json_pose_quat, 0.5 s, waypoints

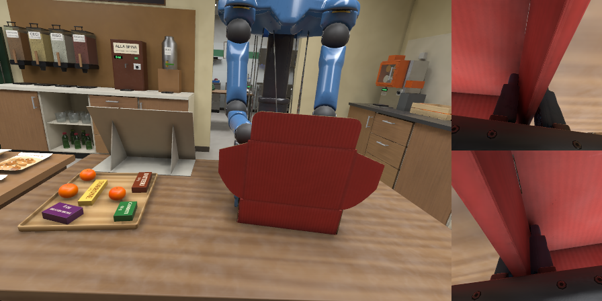R 597 -143 26, 34 -1 -94, 3 100 0, 13. L 607 143 36, 35 7 -94, 3 100 8, 24. Base. Camera 1261 -148 424, -95 -7 -32, -10 99 6
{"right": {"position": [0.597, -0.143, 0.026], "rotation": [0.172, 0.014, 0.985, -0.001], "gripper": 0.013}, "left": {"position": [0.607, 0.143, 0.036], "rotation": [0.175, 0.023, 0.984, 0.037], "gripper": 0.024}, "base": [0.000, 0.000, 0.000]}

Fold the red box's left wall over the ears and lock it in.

{"right": {"position": [0.598, -0.143, 0.025], "gripper": 0.008}, "left": {"position": [0.607, 0.143, 0.033], "gripper": 0.023}}
